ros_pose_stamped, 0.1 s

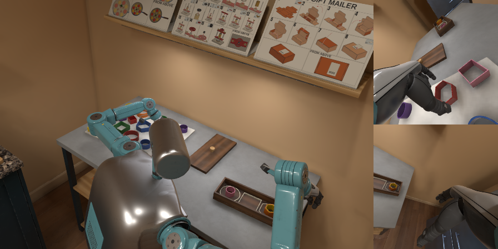R 436 -363 390, 0 0 -100, 100 0 0, 96, tips 15 -12 123, 21 106 124, 4 106 125. L 384 498 64, 0 0 -100, -73 68 0, 50, tips 15 -2 125, 15 -91 125, 6 -43 74. Base. Camera -190 -759 1110, 40 72 -56, 89 -45 6
right_pose: {position: {x: 0.4360, y: -0.3627, z: 0.3895}, orientation: {x: -0.707, y: -0.707, z: 0.001, w: 0.001}}
right_gripper: {position: 0.0960}
right_thumb: {thumb_x: 0.0150, thumb_y: -0.0120, thumb_z: 0.1231}
right_index: {index_x: 0.0212, index_y: 0.1056, index_z: 0.1243}
right_middle: {middle_x: 0.0040, middle_y: 0.1063, middle_z: 0.1253}
left_pose: {position: {x: 0.3844, y: 0.4980, z: 0.0643}, orientation: {x: -0.399, y: 0.917, z: 0.001, w: 0.000}}
left_gripper: {position: 0.0502}
left_thumb: {thumb_x: 0.0154, thumb_y: -0.0019, thumb_z: 0.1246}
left_index: {index_x: 0.0150, index_y: -0.0910, index_z: 0.1253}
left_middle: {middle_x: 0.0064, middle_y: -0.0433, middle_z: 0.0738}
base: {forward: 0.0000, left: 0.0000, turn_left: 0.000}

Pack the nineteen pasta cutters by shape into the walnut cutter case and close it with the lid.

left_pose: {position: {x: 0.3849, y: 0.4981, z: 0.0543}, orientation: {x: -0.400, y: 0.917, z: 0.001, w: 0.000}}
left_gripper: {position: 0.0422}
left_thumb: {thumb_x: 0.0154, thumb_y: -0.0094, thumb_z: 0.1246}
left_index: {index_x: 0.0150, index_y: -0.0825, index_z: 0.1253}
left_middle: {middle_x: 0.0064, middle_y: -0.0433, middle_z: 0.0739}
